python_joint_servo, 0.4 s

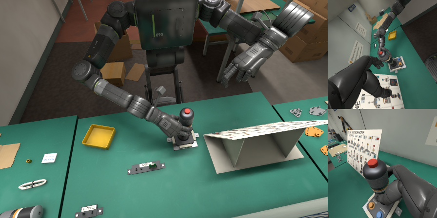R joints 64 34 -72 86 94 -40 26, 517 0 137, -31 63 -71, 90 43 -1, 49, tips 16 15 124, 24 79 125, 6 79 125, -10 41 57, -21 41 51. L joints 70 41 -33 96 94 -100 -24, 460 193 321, 0 0 -100, -27 96 0, 75, tips 15 -2 124, 23 -92 125, 6 -92 125, -10 -40 66, -22 -39 59. Torso joints 315. Base. Camera 854 -130 734, -59 7 -81, 16 99 -2
right.servo_j([1.123, 0.598, -1.257, 1.503, 1.648, -0.696, 0.453])
right.gripper.move(0.049)
right.move_thumb(0.016, 0.015, 0.124)
right.move_index(0.024, 0.079, 0.125)
right.move_middle(0.006, 0.079, 0.125)
right.move_ring(-0.010, 0.041, 0.057)
right.move_little(-0.021, 0.041, 0.051)
left.servo_j([1.216, 0.715, -0.573, 1.682, 1.634, -1.741, -0.423])
left.gripper.move(0.075)
left.move_thumb(0.015, -0.002, 0.124)
left.move_index(0.023, -0.092, 0.125)
left.move_middle(0.006, -0.092, 0.125)
left.move_ring(-0.010, -0.040, 0.066)
left.move_little(-0.022, -0.039, 0.059)
torso.move(0.315)
base.move(0.000, 0.000, 0.000)

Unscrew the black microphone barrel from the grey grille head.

right.servo_j([1.172, 0.296, -1.089, 0.909, 1.984, -1.292, -0.340])
right.gripper.move(0.034)
right.move_thumb(0.017, 0.045, 0.117)
right.move_index(0.023, 0.064, 0.122)
right.move_middle(0.006, 0.064, 0.122)
right.move_ring(-0.011, 0.043, 0.055)
right.move_little(-0.022, 0.042, 0.051)
left.servo_j([1.216, 0.715, -0.574, 1.680, 1.634, -1.740, -0.424])
left.gripper.move(0.076)
left.move_thumb(0.015, -0.001, 0.124)
left.move_little(-0.021, -0.039, 0.059)
